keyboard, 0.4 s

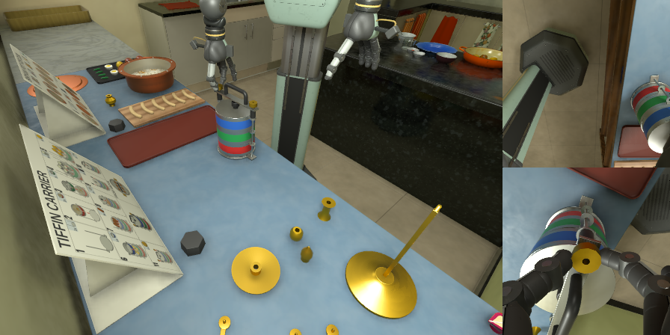R -103 373 840, 0 100 0, 38 0 92, 20, tips 0 -20 145, 23 77 145, 0 18 146, -23 78 145. L 287 275 734, 0 100 1, -82 0 -57, 126, tips 0 85 139, 23 -84 140, 0 -84 140, -23 -84 140. Base. Camera 1456, 1 67 75, 100 -2 0

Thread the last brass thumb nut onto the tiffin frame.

R> e16 x15
